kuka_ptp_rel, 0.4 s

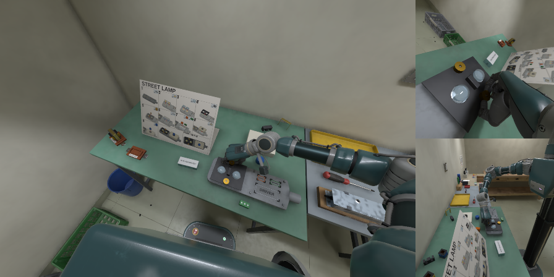R joints 73 47 -105 105 99 -36 -52, 425 -43 894, 5 2 -100, -10 99 2, 9, tips 15 31 107, 20 65 109, 7 45 69, -10 42 62, -21 41 56. Torso joints 800. Base. Camera 124 11 1510, 56 12 -82, 20 -98 0

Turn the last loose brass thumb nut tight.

PTP_REL {A1 0.02, A2 0.03, A3 -0.03, A4 0.08, A5 -0.06, A6 0.03, A7 0.06}
GRIP(13.3)
SET_thumb({thumb_x -2.0, thumb_y -14.9, thumb_z 4.5})
SET_index({index_x -3.6, index_y 15.9, index_z 4.8})
